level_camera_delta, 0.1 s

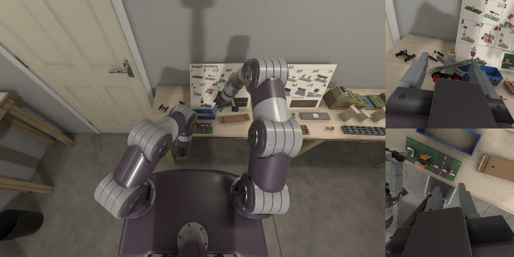R 139 688 508, -24 97 0, 83 21 51, 33. L -50 738 486, 2 9 100, 100 0 -2, 78. Base. Head 0 60. Camera 867, 0 87 49, 100 0 0

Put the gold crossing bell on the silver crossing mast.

R500500500 L497499485498501500500 B500500500 E501499
